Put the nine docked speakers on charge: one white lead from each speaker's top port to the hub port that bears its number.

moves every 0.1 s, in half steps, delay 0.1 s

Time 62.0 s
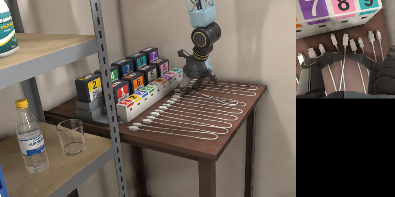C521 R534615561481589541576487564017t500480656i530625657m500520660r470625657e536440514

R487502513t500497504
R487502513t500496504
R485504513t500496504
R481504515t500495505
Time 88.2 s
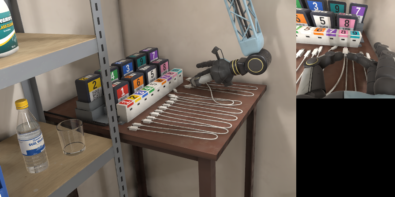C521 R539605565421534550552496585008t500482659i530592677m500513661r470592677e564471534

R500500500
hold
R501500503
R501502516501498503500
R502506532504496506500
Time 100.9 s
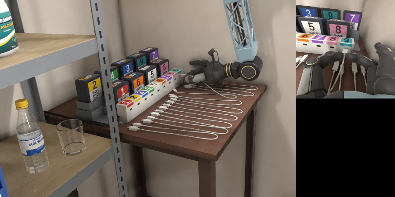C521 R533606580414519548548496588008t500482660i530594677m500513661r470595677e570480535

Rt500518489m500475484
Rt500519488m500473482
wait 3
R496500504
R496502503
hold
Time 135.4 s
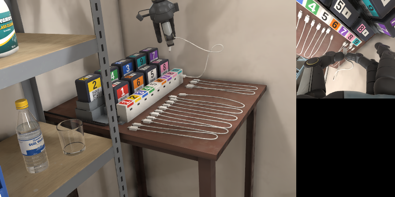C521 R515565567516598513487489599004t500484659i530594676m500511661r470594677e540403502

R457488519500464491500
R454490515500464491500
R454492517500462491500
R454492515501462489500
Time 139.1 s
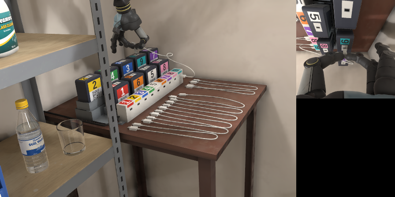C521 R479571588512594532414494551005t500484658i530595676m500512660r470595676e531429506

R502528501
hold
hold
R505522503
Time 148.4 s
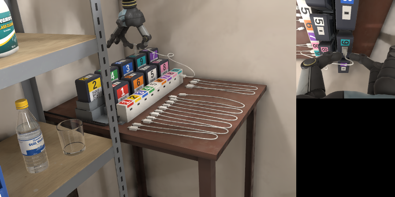C521 R479570588501599511415495552019t500478657i530625657m500520660r470622659e545429519

R490434479
R495410478
R506400474503502499500
R522410469506508501500r500504496
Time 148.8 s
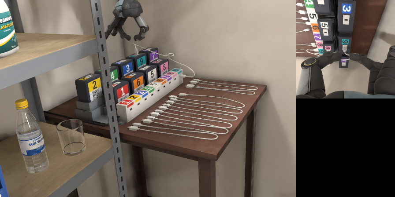C521 R478556584501599512415495552019t500478657i530625657m500520660r470622659e546414514

R538438461511516501500
R548468457518524500500
R551490456524528501500
R552498454526530502500
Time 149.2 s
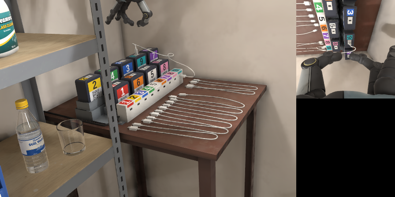C521 R484545577502598519420490559019t500478657i530625657m500520660r470622659e546400506

R554498455526530502500e451458411
R552500459523530503500e449470410
R549502460520528505500
R553502457520528510500
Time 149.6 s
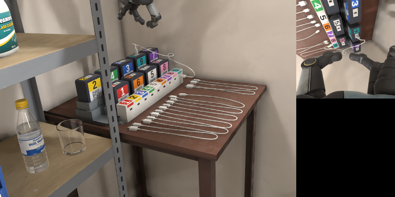C521 R496545568505593536437475573019t500478657i530625657m500520660r470622659e534389484

R558500451520530514500
R561498450518530518500
R560500452515530519500
R560506456513528520500
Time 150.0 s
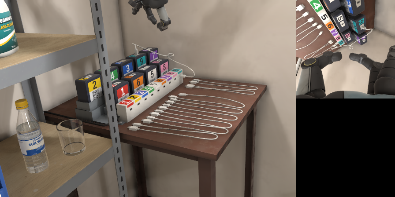C521 R506545560503589546454461580019t500478657i530625657m500520660r470622659e526388468

R555514456510528521500
R546526461504528524500
R536542469498528526500
R527558478496528527500
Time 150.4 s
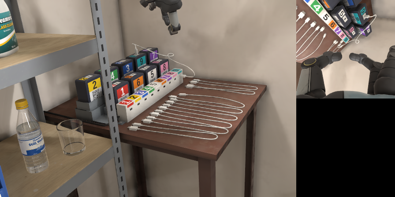C521 R517547551499586551477450584019t500478657i530625657m500520660r470622659e519390455

R518566482495526529500
R513564482494526530500
R512562484492526530500e506532563
R511558487488526528500
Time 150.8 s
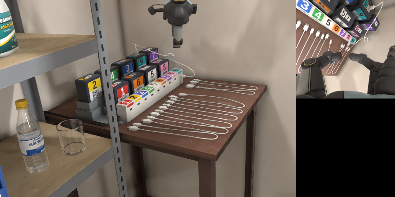C521 R521561546490587549507452587019t500478657i530625657m500520660r470622659e519397466

R509556487484524528500
R510550489482524527500
R512550490481524529500
R511550487481524529500
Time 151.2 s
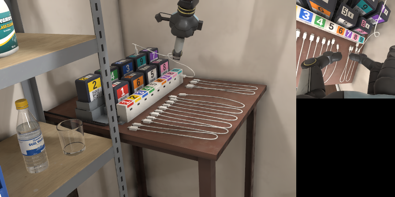C521 R523572544482589542531464588019t500478657i530625657m500520660r470622659e526401484

R509552487480522526500
R512556486481520524500
R512564486485518521500e548554587
R510584485490512515500e517580564
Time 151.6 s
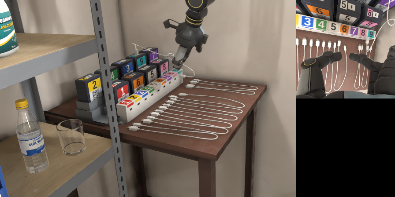C521 R525583541473589535550482585019t500478657i530625657m500520660r470622659e537409503

R504598487e491598540
R502592492e483592525
R498570499e488572516
R498536504e492538507
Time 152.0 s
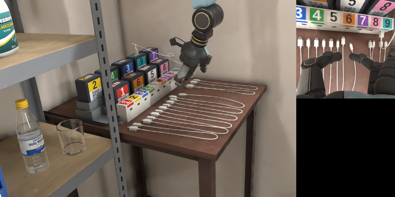C521 R526600539470589533554487583019t500478657i530625657m500520660r470622659e536423509

R500514500
hold
hold
hold
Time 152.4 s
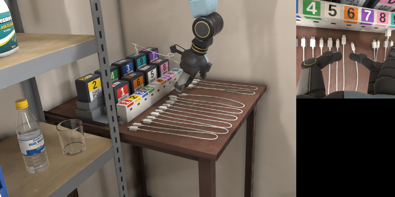C521 R525604539469589534554487583019t500478657i530625657m500520660r470622659e534428509

R488510516503498499500
R475518532504498497500
R464526545504498496500
R463526548506498496500
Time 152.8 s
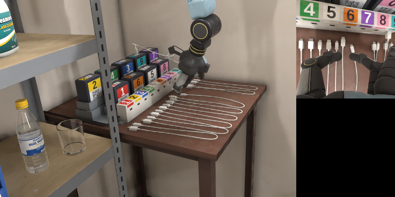C521 R522607543470589535553485584019t500478657i530625657m500520660r470622659e533431509

R473528536
R482524522
R493520510
R496516503
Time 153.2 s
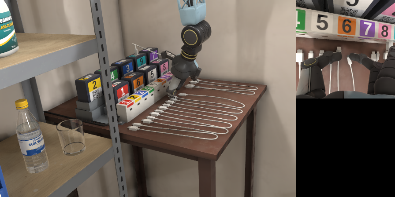C521 R517612550471589536552483584019t500478657i530625657m500520660r470622659e531437509

hold
R503508499t500499502
R509506500t500498503
R517506497t500497503
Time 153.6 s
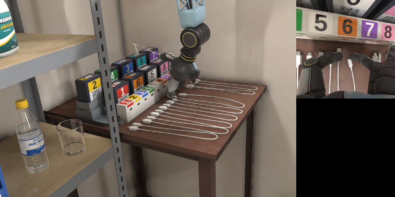C521 R517613550471588536552483584017t500480656i530625657m500520660r470622659e532438509

R524506496t500496504e503504504
R530506493e503504504
R535506493e503504504
R532504494t500496503e505506507
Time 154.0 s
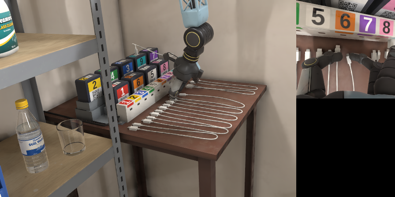C521 R521613549471589536552483584018t500479657i530625657m500520660r470622659e533438511

R528504494e503504504
R521504495e503506504
R511502496t500501499e498504499
R503496499e500498500
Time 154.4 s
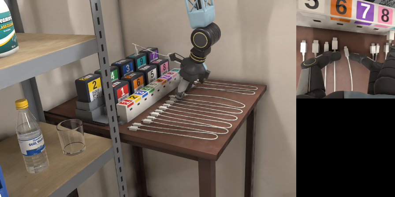C521 R526614548471588536552483584021t500476660i530625657m500520660r470622659e534438512

R501490498e499490497
R503482495e500482496
R509478478497500501500t500501499e504478497
R516482463495500502500e506478501
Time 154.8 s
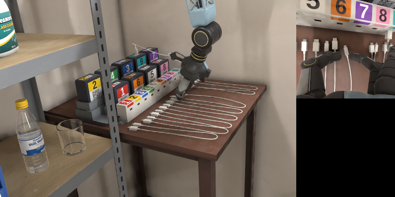C521 R527611547471588536552483584020t500477659i530625657m500520660r470622659e534436511

R518486460494500504500
R515492465
R509496478496500503500
R504498491499500502500
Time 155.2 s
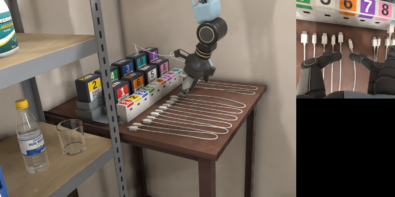C521 R530609540469589533552486585020t500477658i530624658m500520660r470622659e536433512

hold
hold
hold
hold
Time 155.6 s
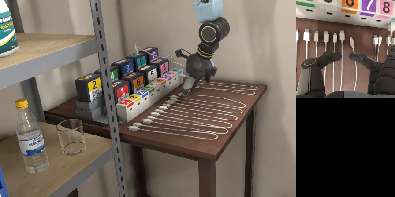C521 R530609539469589533552487585020t500477658i530625657m500520660r470622659e536433513

hold
hold
R481502515501500498500
R462506530504500497500
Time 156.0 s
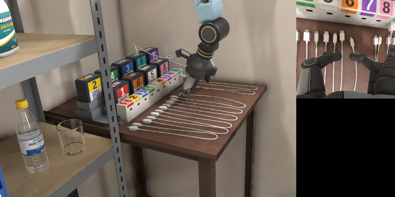C521 R529609540469589533552487584020t500477658i530625657m500520660r470622659e536433513

R447508543506500496500
R446510545506500496500
R456512539
R472516524
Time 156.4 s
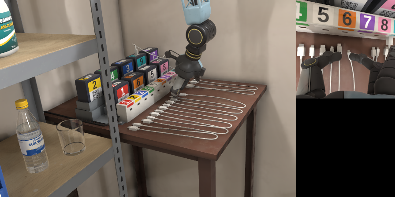C521 R520611548471589536551483584020t500477658i530625657m500520660r470622659e533435510

R487518512
R496514504e493516496
R500512500
R503510499t500499502
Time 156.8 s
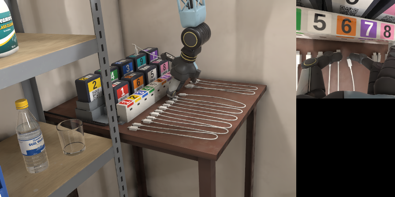C521 R517613550470588536552483584018t500479656i530625657m500520660r470622659e532438510

R509508500t500498503
R516508499t500497504
R525508495t500496504
R530508493t500496505
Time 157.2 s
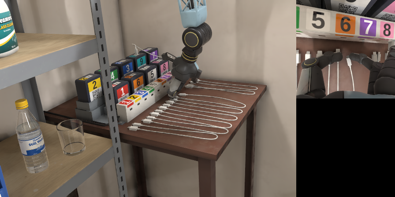C521 R519613550470588536552483584017t500480656i530625657m500520660r470622659e533438510

R534508490t500495505
R534508490t500495505
R526508493
R521506495
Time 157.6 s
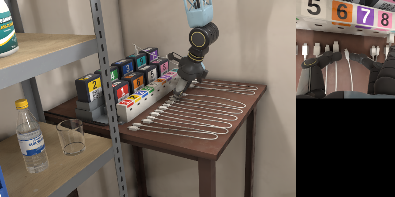C521 R524613549470589536552483584020t500477659i530625657m500520660r470622659e534438512

R511504496
R505500498
R504490497t500499500
R504482493t500500499
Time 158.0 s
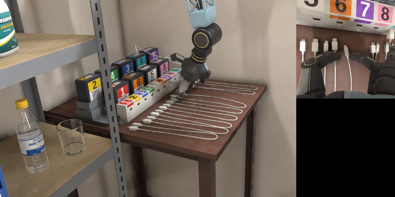C521 R527613548471589536552483584021t500476660i530625657m500520660r470622659e535438513

R509478478497500501500
R514478462496500503500t500502498e504478497
R518482460496500503500e504482500
R516490463496500503500e505488503
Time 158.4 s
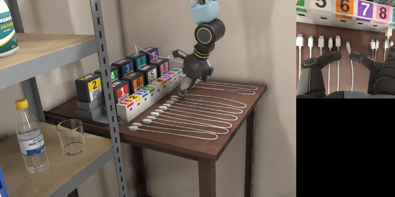C521 R529610543470589534552485584021t500476659i530624657m500520660r470622659e536434512

R510494480e504494502
hold
Ri500501499
hold
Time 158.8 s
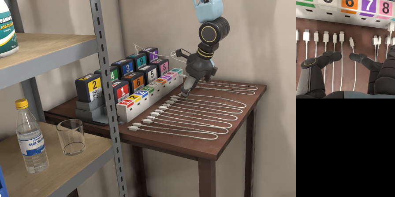C521 R530609540469589533552487585020t500477658i530624658m500520660r470622659e536433513

hold
Ri500502498
hold
hold
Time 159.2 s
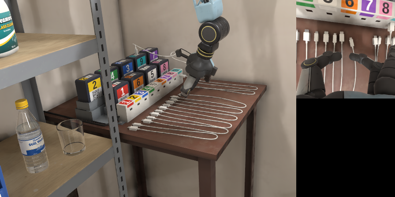C521 R530609540469589533552487585020t500477658i530624657m500520660r470622659e536433513

R487510503500496500500
R475520505500494500500
R475526505500494500500
R483526503500494500500i500499501
R493522501
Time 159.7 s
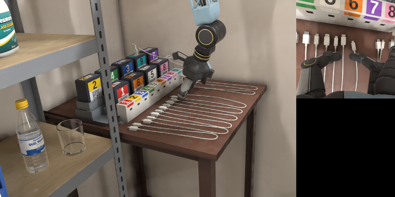C521 R526613541468589532548487586020t500477658i530626656m500520660r470622659e536437513

R495516502
R492508503
R487504504
R480502508
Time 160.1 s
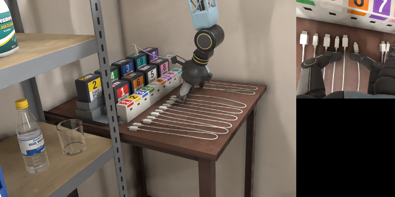C521 R525615541467589531547487587019t500478657i530625657m500520660r470622659e536439513

R479502505
R479504505
R482504504
Rt500498502
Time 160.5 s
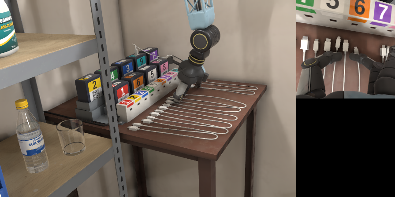C521 R521615542467589531547487587018t500479657i530625657m500520660r470622659e535439513

R494504504
R497504501
Rt500497503
hold
hold
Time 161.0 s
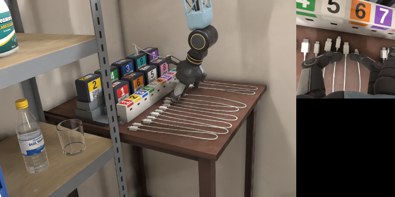C521 R520615542467589531547487587018t500479657i530625657m500520660r470622659e535439513

R497504501
R496504503t500496503
hold
Rt500496504
Rt500496504
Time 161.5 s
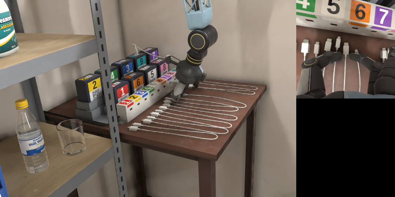C521 R520615543467589531547487587018t500479658i530625657m500520660r470622659e535439513

Rt500495504
hold
Rt500502501m500497500r500503498
Rt500504500m500495500
hold
Rt500503500m500495500
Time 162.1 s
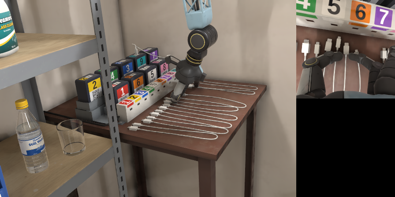C521 R520615542467589531547487587013t500481657i530625657m500517660r470624658e535439513

Rt500503501m500499500
Rm500501500
Rt500501499i500499501m500495498r500499501
Rt500507496i500494505m500485492r500494505
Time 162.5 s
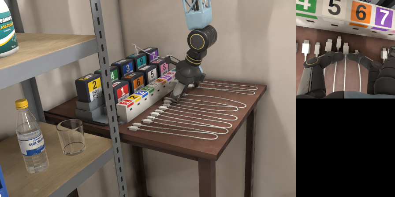C521 R519615542467589531547487587009t500483657i530624657m500516660r470624657e535439512

Rt500512493i500493506m500476486r500493506
Rt500514491i500492506m500474483r500492506
Rt500515491i500492506r500492506
Ri500492506m500474483r500492506
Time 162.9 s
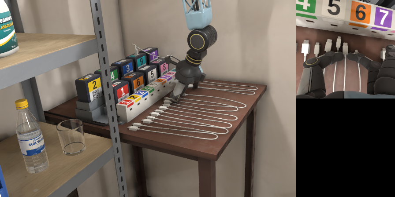C521 R519615543467589531547487587009t500483657i530616664m500515660r470616664e535439512

Ri500492505r500492505
Ri500492505r500492505
Rt500516491i500492505m500473483r500492505
Ri500492505r500492505
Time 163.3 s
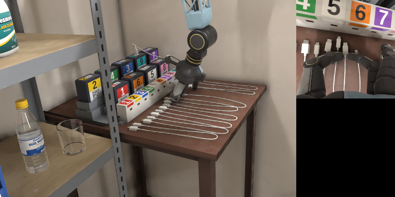C521 R520615543467589532547487587009t500483658i530608669m500514660r470611667e534439512

Ri500492505r500492505
Ri500492504m500473482r500492505
hold
hold
